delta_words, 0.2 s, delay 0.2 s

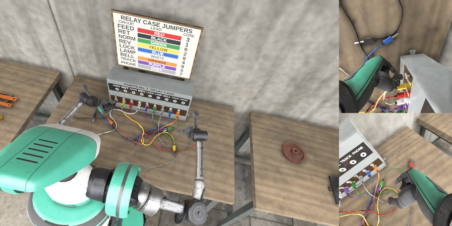R 185 1036 643, -64 68 36, 76 48 45, 27, tips 15 17 124, 15 76 125, 6 44 74, -10 40 66, -21 39 59. L -247 1125 876, 82 31 48, 33 -94 4, 5, tips 12 -34 124, 15 -62 125, 7 -45 63, -10 -43 56, -22 -42 51. Base. Camera 2055, 8 80 59, 99 -11 0

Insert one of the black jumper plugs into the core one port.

R right 0 open 1t500500500i501500500m500500500r500500500l500500500 L left 4 up 10 near 25 tipaway 0 open 4t501503500i500498499m500500501r500501500l500500500 B500500500
